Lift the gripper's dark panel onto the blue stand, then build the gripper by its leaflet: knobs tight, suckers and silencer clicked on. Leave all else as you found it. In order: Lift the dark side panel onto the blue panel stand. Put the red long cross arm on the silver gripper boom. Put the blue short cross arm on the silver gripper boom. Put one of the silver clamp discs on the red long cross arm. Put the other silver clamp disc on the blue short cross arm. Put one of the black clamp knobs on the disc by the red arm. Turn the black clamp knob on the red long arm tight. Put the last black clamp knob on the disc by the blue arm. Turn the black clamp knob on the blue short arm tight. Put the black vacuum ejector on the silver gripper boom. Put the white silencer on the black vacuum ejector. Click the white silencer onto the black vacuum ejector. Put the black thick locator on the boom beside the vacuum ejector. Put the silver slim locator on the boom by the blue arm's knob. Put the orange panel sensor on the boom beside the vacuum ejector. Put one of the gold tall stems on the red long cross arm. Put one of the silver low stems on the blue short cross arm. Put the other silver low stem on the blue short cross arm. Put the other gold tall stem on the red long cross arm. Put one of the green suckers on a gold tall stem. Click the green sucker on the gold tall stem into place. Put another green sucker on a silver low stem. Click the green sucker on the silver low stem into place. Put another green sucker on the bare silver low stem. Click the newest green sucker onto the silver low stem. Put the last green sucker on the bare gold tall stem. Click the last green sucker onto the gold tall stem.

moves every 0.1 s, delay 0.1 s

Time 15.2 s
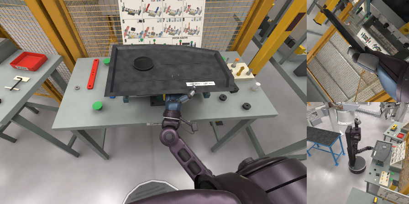C555 R523587334504410544518544588057t563561565i527627572m504635577r480627575l458605567e555626245 E484555

R502490467t502501495
R501492478t504500494
Rt504500493
R499496499
hold
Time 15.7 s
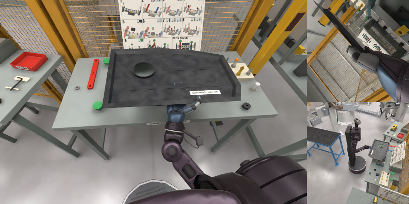C555 R524585323504410544518544588058t566560562i528627572m505635577r481627575l459606567e558624235 E484555

hold
E506500
E522498
R499496499 E549496
E579493
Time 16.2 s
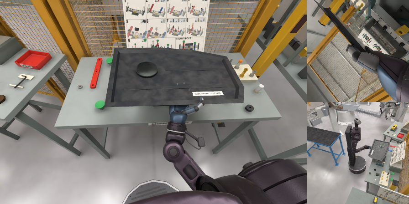C555 R528585322506410543522543588059t567559561i528627571m505635577r481627575l459606567e558624232 E486555

E609491
E635488
E655487
E668485
E673485
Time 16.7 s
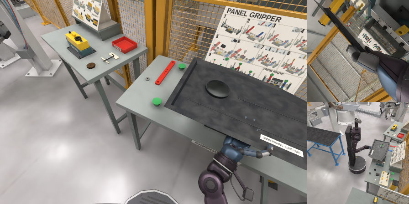C552 R576586288530410532568543559059t567559561i528627571m505635577r481627575l459606567e548625198 E522552

E671485
E662486
E646488
E624490
E595492
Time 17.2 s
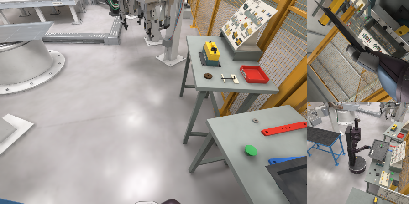C547 R594588212543410499589543488060t567559561i528627571m505635577r481627575l459606567e508627172 E570547

E561495
hold
hold
hold
hold
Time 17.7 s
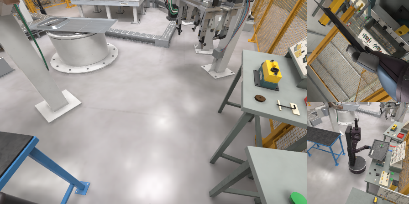C546 R586588187541410487583543464060t568559560i528627571m505635577r481627575l459606567e493627172 E586546

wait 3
B500500502
B500500507
B500500514
B500500522
B500500531
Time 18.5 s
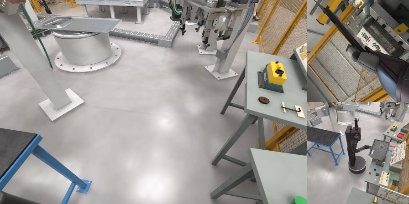C546 R586588187541410487583543464060t568559561i528627571m505635577r481627575l459606567e492627172 E586546

R500496501500500494500 B500499538
B500499544
R500496501500500494500 B500500551
R500496501500500494500 B500500557
B500500563
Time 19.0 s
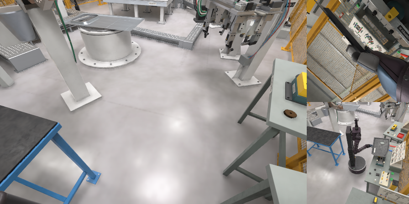C546 R586588187540409487583542464060t568559560i528627571m505635577r481627575l459606567e492628172 E586546

B500499568
B500499573
B500499578
B500500581
R499495502499500495500 B500500583
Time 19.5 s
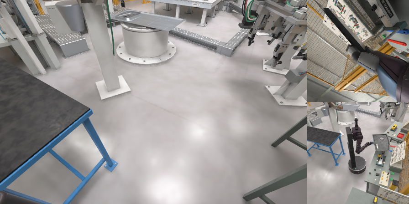C546 R586588187539409487584541464060t568559560i528627571m505635577r481627575l459606567e492628172 E586546

B500499586
B500499589
B501499589
B501500589
B500499590
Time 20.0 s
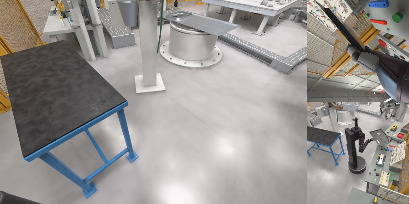C546 R586588187539409487584541463060t568559560i528627571m505635577r481627575l459605567e492628172 E586546

B500500589
B500499586
B500500584
B500499583
B500500578
